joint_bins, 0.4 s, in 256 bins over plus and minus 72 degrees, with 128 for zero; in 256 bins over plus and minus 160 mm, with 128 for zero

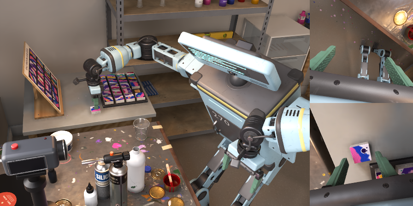R joints 86 90 -63 90 -91 82 19, 409 -617 52, 0 -1 -100, -32 -95 1, 60. L joints 10 135 39 140 127 -64 65, 324 218 212, 0 -2 -100, 0 -100 2, 110. Torso joints 356. Base. Camera 1027 601 1026, -52 -63 -58, -79 61 5

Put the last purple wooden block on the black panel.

123 126 125 126 127 120 128 77 128 128 128 128 128 128 128 255 128 128 128 128
